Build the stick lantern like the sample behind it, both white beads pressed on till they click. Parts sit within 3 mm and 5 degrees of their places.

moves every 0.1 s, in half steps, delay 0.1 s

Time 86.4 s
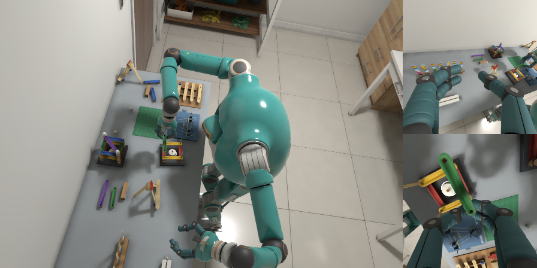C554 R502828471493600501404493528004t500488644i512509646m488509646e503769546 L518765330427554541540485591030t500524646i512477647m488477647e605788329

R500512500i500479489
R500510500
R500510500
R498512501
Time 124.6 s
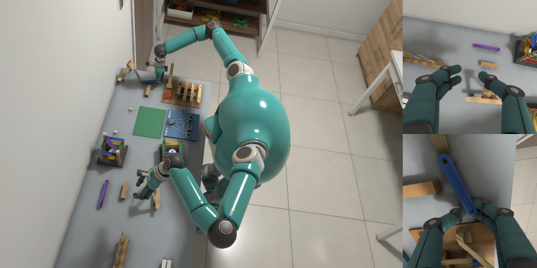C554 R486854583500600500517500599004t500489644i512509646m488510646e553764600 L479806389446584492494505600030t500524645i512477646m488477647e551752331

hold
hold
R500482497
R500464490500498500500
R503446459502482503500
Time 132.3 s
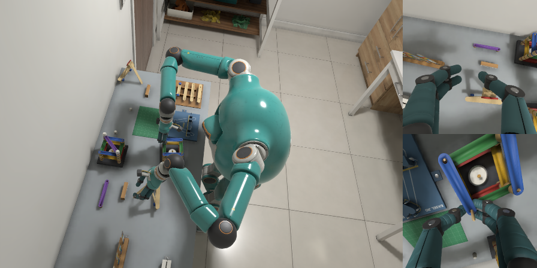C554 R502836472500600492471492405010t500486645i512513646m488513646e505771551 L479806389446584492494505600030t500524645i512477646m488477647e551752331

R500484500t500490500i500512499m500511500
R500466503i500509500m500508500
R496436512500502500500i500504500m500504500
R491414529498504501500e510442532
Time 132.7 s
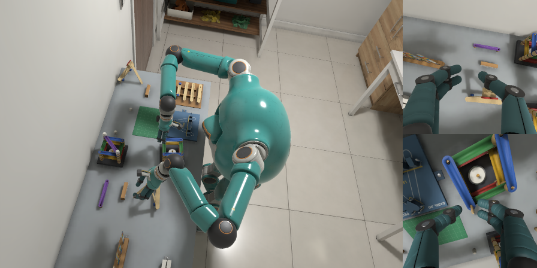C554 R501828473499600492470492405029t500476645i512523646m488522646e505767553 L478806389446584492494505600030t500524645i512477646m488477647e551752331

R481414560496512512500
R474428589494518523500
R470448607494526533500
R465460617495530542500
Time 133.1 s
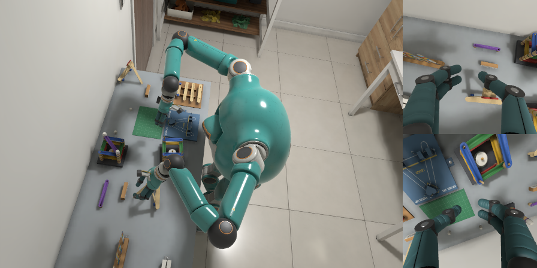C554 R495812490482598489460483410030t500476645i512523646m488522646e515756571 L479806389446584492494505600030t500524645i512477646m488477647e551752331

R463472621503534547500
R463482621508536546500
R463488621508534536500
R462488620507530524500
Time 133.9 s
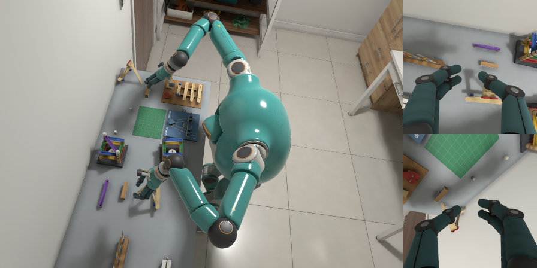C554 R479805537446584507438466429030t500476645i512523646m488522646e548748597 L479805390446584492494505600030t500524645i512477646m488477647e551752331

R492498520
hold
hold
hold
B500502500
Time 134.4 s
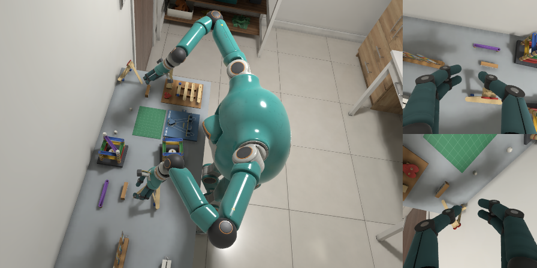C554 R478805539446584507438466430030t500476645i512523646m488522646e550747598 L479806389446584492494505600030t500524645i512477646m488477647e551752331

B501508500
B502517500
R499500496 B503524500
B504528500
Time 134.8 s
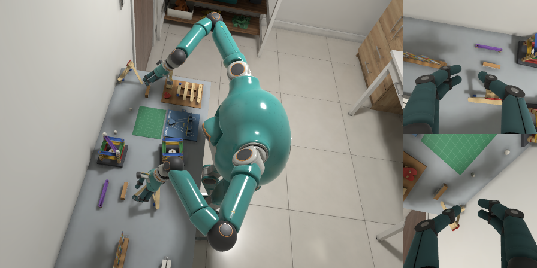C554 R477805533446584507438466430030t500476645i512523646m488522646e549747591 L478805384446584492494505600030t500524645i512477646m488477647e550752325

B504528500
B503523500
B502516500
hold
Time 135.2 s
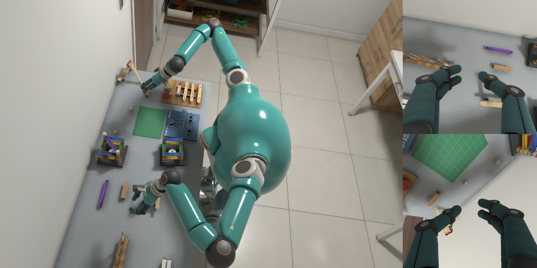C554 R476805522446584508437466430030t500476645i512523646m488522646e548747581 L476806373446584492494505600030t500524645i512477646m488477647e549752315

hold
hold
hold
hold
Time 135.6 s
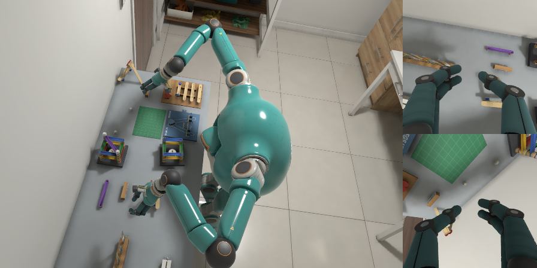C554 R476805523446584507438466430030t500476645i512523646m488522646e548747581 L477805373446584492494505600030t500524645i512477646m488477647e549752315

hold
hold
hold
L500500500
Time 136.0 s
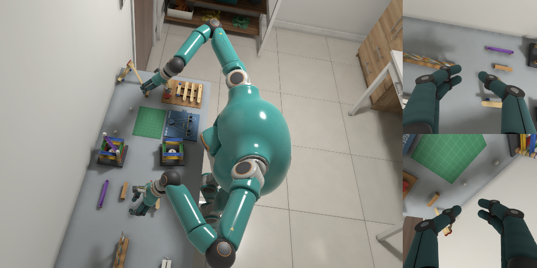C554 R476805523446584507438466430030t500476645i512523646m488522646e548747581 L476806373446584492494505600030t500524645i512477646m488477647e549752315

hold
L498502501
L489508505497504500500
L475518510492510499500
L452534519484526494500
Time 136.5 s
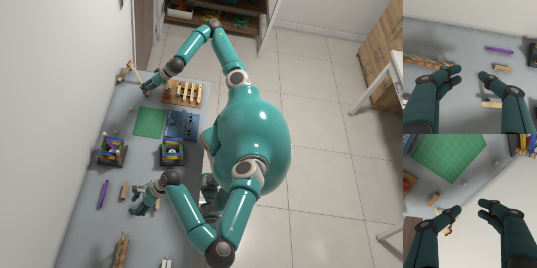C554 R476805523446584507438466430030t500476645i512523646m488522646e548747581 L475807374446584492496507600030t500524645i512477646m488477647e546754316

L433550527476544490500
L423556529472558481500
L423554529471566469500
L426550527475568461500
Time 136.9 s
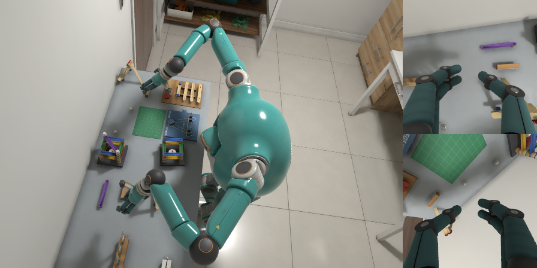C554 R476805523446584507437466430030t500476645i512523646m488522646e548747581 L461817379454589495531522592030t500524645i512477646m488477647e531762324

L429550528480570458500
L434546524486566459500
L437544522491560462500
L441548520493554469500
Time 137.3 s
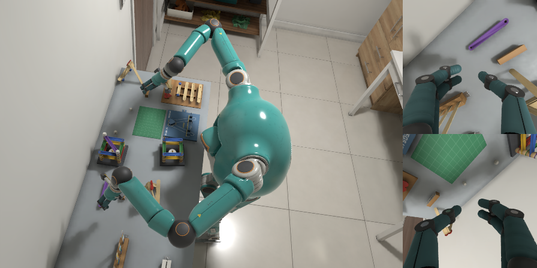C554 R476805523446584508437466430030t500476645i512523646m488522646e548747581 L447828385482598500577514562030t500524645i512477646m488477647e514767341

L447558518496548473500
L458558513496538481500
L478546503497522492500
L493526497499510498500
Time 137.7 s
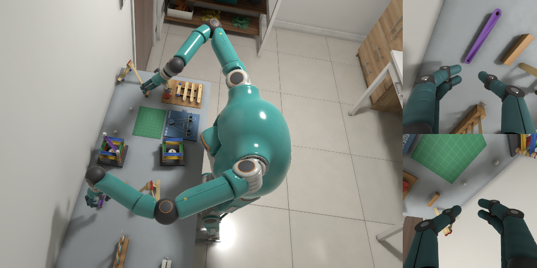C554 R476805523446584507437466430030t500476645i512523646m488522646e548747581 L437840389500600500594500534030t500524645i512477646m488477647e505773359

L499512496
hold
hold
hold
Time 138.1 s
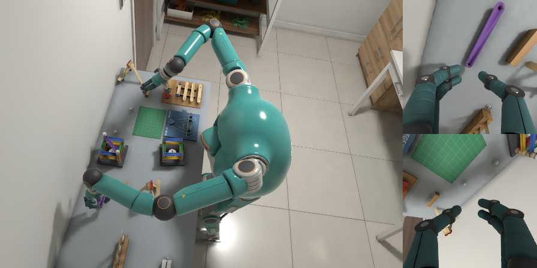C554 R476805523446584507438466430030t500476645i512523646m488522646e548747581 L437843389501600500595500532030t500524645i512477646m488477647e505773359

hold
L501504502t500497500i500503500m500503499
L501512504500502500500t500497499i500502500
L500522507500504500500t500489497i500508498m500510497
L497530507500504503500t500497500i500502500m500502500
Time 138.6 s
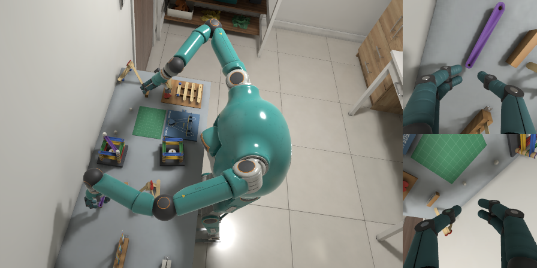C554 R476805523446584507437466430030t500476645i512523646m488522646e548747581 L437844390500600500595500531025t500521645i512479646m488480646e505775360

L499532506500504503500t500490497i500508498m500508498
L500532503500502500500t500504502i500498501m500496501
L500528503t500505502m500496501
L498526501
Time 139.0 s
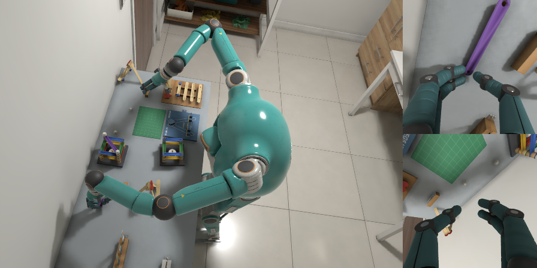C554 R476805523446584507438466430030t500476645i512523646m488522646e548747581 L437851391500600500596500529016t500516644i512483645m488483645e505778362

L500518500m500498501
L502512499
hold
Lt500501500
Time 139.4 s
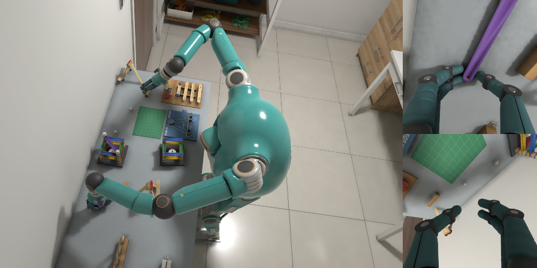C554 R476805523446584507438466430030t500476645i512523646m488522646e548747581 L437854391500600500596500529023t500520645i512480646m488480647e505779362

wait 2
Lt500497500i500503500m500504500
Lt500496500i500504500m500505500
Li500504500m500505500
Lt500496500i500504500m500505500
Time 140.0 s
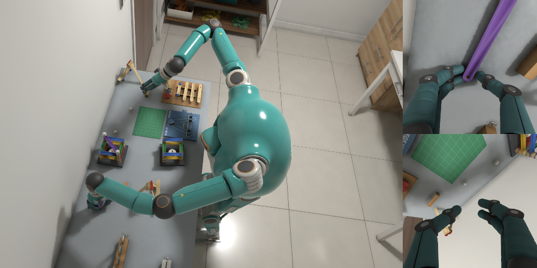C554 R476805523446584507438466430030t500476645i512523646m488522646e548747581 L437854391500600500596500529018t500518645i512483646m488484647e505779362

Lt500496500i500504500m500505500
Lt500496500i500504500m500505500
Lt500496500i500504500m500505500
Lt500496500i500504500m500505500
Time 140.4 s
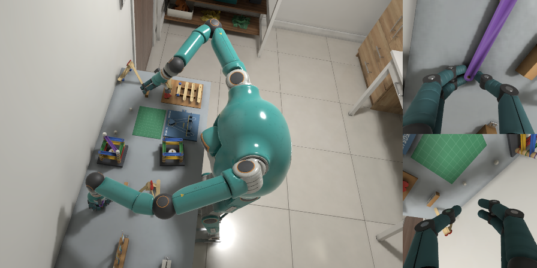C554 R476805523446584507438466430030t500476645i512523646m488522646e548747581 L437854391500600500596500529010t500515645i512487646m488489647e505779362

Lt500501500i500499500m500501500
Lt500490496i500507497m500508496
Lt500481490i500515493m500515492
Lt500474485i500520490m500520489
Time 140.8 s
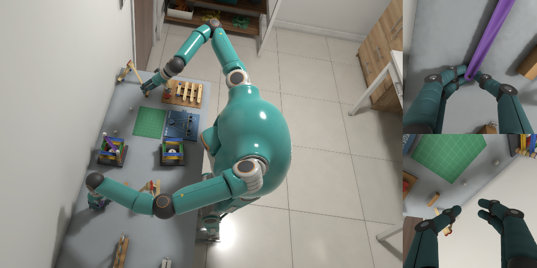C554 R476805523446584507437466430030t500476645i512523646m488522646e548747581 L437854391500600500596500529006t500513645i512489646m488491646e505779362

Lt500476487i500519491m500519491
Li500521490m500511495
Li500523489m500506498
Li500524488m500505498
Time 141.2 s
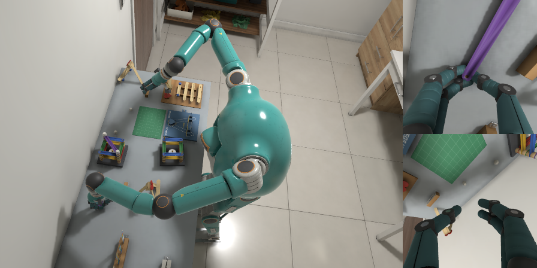C554 R476805523446584507438466430030t500476645i512523646m488522646e548747581 L437854391500600500596500529000t500509643i512488646m488500643e505779362

hold
L500498500
L500486500
L503468505
L524452517502496506500
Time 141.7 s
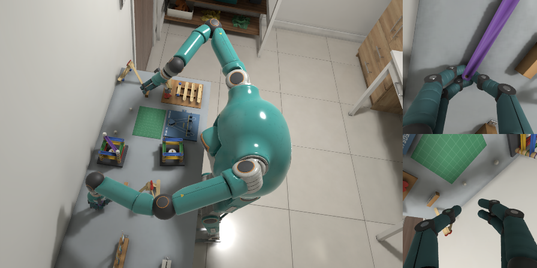C554 R476805523446584507438466430030t500476645i512523646m488522646e548747581 L437851391500600500596500529000t500509643i512488646m488500643e505778361

L547444528502492513500
L558452535503490522500t500480489i500525487m500504499
L561466538505488528500
L563476541507488531500
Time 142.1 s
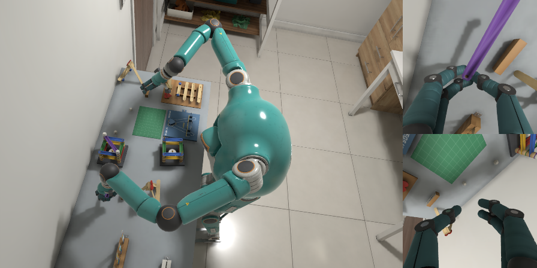C554 R476805523446584507438466430030t500476645i512523646m488522646e548747581 L448841398484599501592515536000t500509643i512488646m488499643e512773346

L568474545511484536500
L579472550517482542500
L588468556523480543500
L594464561529476531500
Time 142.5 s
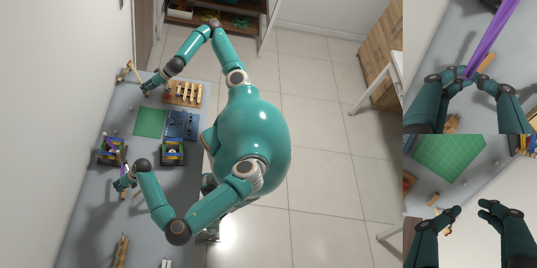C554 R476805523446584507438466430030t500476645i512523646m488522646e548747581 L464834408455589507579536550000t500509643i512488646m488499643e520773335

L595462566531474517500i500526486m500503499
L596462567533474501500
L596462567530474487500
L594460564522474472500
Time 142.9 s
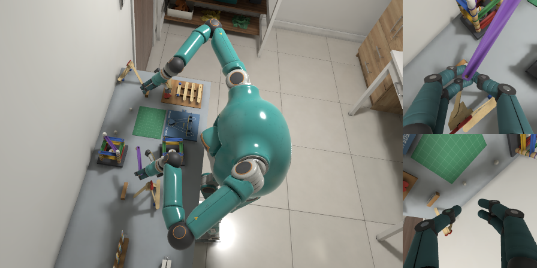C554 R476805523446584507438466430030t500476645i512523646m488522646e548747581 L484826422449584517565525572000t500509643i512488646m488499643e519778337

L592458565515472462500
L590458566506470457500
L591460571498470455500e435462609
L592462572489470459500e433414625
